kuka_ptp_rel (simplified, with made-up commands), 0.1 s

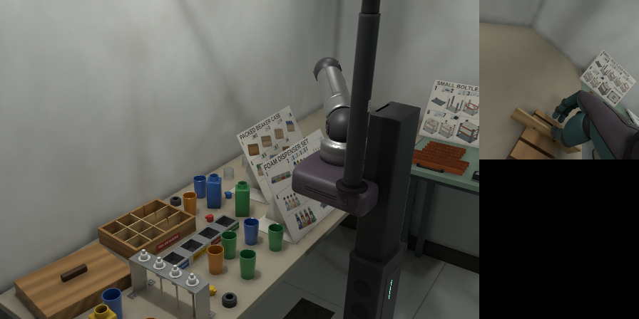R joints 48 76 -28 65 21 3 19, 342 -647 97, 1 -12 -99, 8 -99 12, 12, tips 15 34 124, 24 61 126, 7 60 125, -10 40 66, -22 40 59. Torso joints 880. Base. Camera -637 1313 1026, 59 -68 -43, -76 -65 0

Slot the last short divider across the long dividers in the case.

GRIP(12.1)
